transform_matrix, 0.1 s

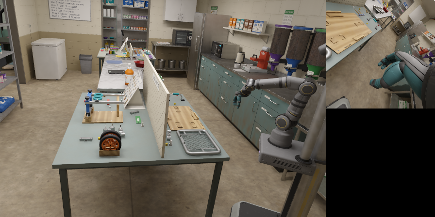R 380 -89 250, 0 -1 -100, 47 -89 1, 44, tips 13 11 104, 17 67 105, 3 67 105. Base. Camera 339 1562 831, 31 -87 -38, -93 -37 8
matrix: 0.885 0.465 0.002 0.380 0.465 -0.885 -0.006 -0.089 -0.001 0.006 -1.000 0.250; gripper: 0.044; thumb: 0.013 0.011 0.104; index: 0.017 0.067 0.105; middle: 0.003 0.067 0.105
base: 0.000 0.000 0.000

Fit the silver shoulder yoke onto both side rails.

matrix: 0.885 0.465 0.002 0.379 0.465 -0.885 -0.005 -0.088 0.000 0.005 -1.000 0.250; index: 0.017 0.068 0.105
base: 0.020 -0.029 0.008
